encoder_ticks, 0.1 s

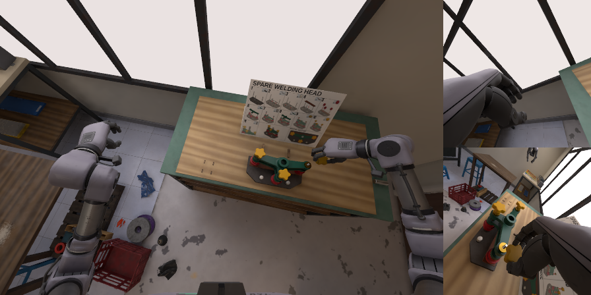R joints 2 56 105 89 -80 -60, 418 -412 204, 0 1 -100, 32 95 1, 34, tips 15 21 124, 22 69 125, 5 71 126, -12 43 55, -28 40 51. L joints -7 34 134 6 -71 34, 469 380 312, 34 7 -94, -92 -19 -34, 27, tips 15 -26 125, 22 -68 126, 5 -67 125, -11 -40 66, -27 -38 59. Torso joints 606. Base. Head 0 69. Camera 216 0 854, 36 0 -93, 0 -100 0
2066,2680,3238,3059,1137,1371,34,15,21,124,22,69,125,5,71,126,-12,43,55,-28,40,51,1968,2430,3572,2119,1235,2437,27,15,-26,125,22,-68,126,5,-67,125,-11,-40,66,-27,-38,59,606,0,0,2048,2050,2829

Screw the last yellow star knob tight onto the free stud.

2079,2648,3276,3052,1082,1360,19,16,34,121,22,65,124,5,62,123,-12,42,56,-27,40,51,1968,2431,3572,2120,1235,2437,27,15,-26,125,22,-68,126,5,-67,125,-11,-40,66,-27,-38,59,606,0,0,2048,2050,2829
